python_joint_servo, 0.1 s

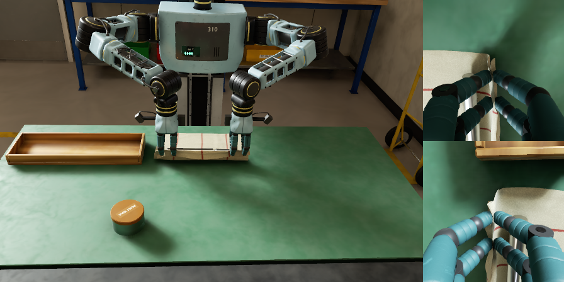R joints 104 27 -111 87 103 -76 -124, 515 -109 46, 0 0 -100, -100 0 0, 0, tips 19 -7 131, 19 7 132, -19 7 132, -19 -8 132. L joints 102 28 -108 87 -79 78 56, 516 108 48, 1 0 -100, 100 -1 1, 0, tips 19 6 132, 19 -9 132, -19 -6 132, -19 8 132. Torso joints 656. Base. Camera 1448 -42 706, -83 6 -56, 4 100 4
right.servo_j([1.810, 0.475, -1.945, 1.512, 1.802, -1.323, -2.172])
right.gripper.move(0.000)
right.move_thumb(0.019, -0.007, 0.131)
right.move_index(0.019, 0.007, 0.132)
right.move_middle(-0.019, 0.007, 0.132)
right.move_ring(-0.019, -0.008, 0.132)
left.servo_j([1.777, 0.488, -1.892, 1.515, -1.381, 1.353, 0.973])
left.gripper.move(0.000)
left.move_thumb(0.019, 0.006, 0.132)
left.move_index(0.019, -0.009, 0.132)
left.move_middle(-0.019, -0.006, 0.132)
left.move_ring(-0.019, 0.008, 0.132)
torso.move(0.656)
base.move(0.000, 0.000, 0.000)

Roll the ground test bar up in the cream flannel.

right.servo_j([1.860, 0.535, -1.967, 1.672, 1.803, -1.309, -2.086])
right.move_thumb(0.019, 0.024, 0.108)
right.move_index(0.019, -0.037, 0.093)
right.move_middle(-0.019, -0.037, 0.092)
right.move_ring(-0.019, 0.036, 0.093)
left.servo_j([1.808, 0.553, -1.896, 1.677, -1.390, 1.352, 1.068])
left.move_thumb(0.019, -0.028, 0.107)
left.move_index(0.019, 0.036, 0.092)
left.move_middle(-0.019, 0.037, 0.092)
left.move_ring(-0.019, -0.037, 0.092)
